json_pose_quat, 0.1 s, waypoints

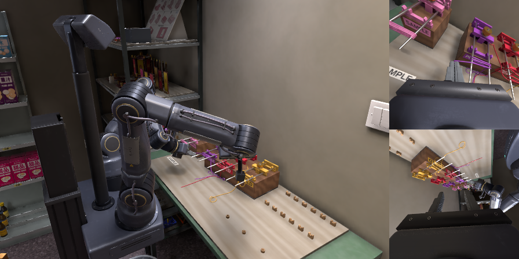R 369 -317 1082, 37 70 -62, -89 46 -1, 50. L 440 80 896, 82 6 -57, 24 -93 26, 0. Base. Camera -165 -977 1522, 47 80 -37, 86 -51 -2
{"right": {"position": [0.369, -0.317, 1.082], "rotation": [0.375, -0.469, 0.768, 0.224], "gripper": 0.050}, "left": {"position": [0.440, 0.080, 0.896], "rotation": [0.058, 0.871, 0.171, 0.458], "gripper": 0.000}, "base": [0.000, 0.000, 0.000]}

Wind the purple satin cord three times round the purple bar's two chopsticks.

{"right": {"position": [0.368, -0.318, 1.081]}, "left": {"position": [0.433, 0.049, 0.848], "rotation": [0.054, 0.870, 0.169, 0.460]}}
